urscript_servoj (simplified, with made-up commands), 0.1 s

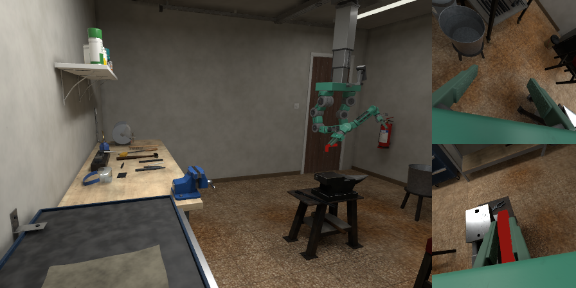R joints 17 -43 44 102 -4 -127 -52, 232 -492 920, -26 -69 -67, -94 35 0, 21. L joints 53 -20 22 130 74 -128 -154, 325 484 1030, 62 5 -78, 29 -94 17, 104. Torso joints 329. Base. Camera 1468 -2706 1372, -79 58 -19, 59 81 1
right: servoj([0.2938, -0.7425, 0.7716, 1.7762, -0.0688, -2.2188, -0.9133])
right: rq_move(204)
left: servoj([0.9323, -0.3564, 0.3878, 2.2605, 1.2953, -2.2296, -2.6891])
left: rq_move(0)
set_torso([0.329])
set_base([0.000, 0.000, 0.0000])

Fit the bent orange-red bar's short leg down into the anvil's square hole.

right: servoj([0.2938, -0.7408, 0.7784, 1.7831, -0.0631, -2.2337, -0.9155])
right: rq_move(255)
left: servoj([0.9294, -0.3525, 0.3974, 2.2594, 1.3050, -2.2449, -2.6715])
set_torso([0.303])
set_base([0.000, 0.000, 0.0002])
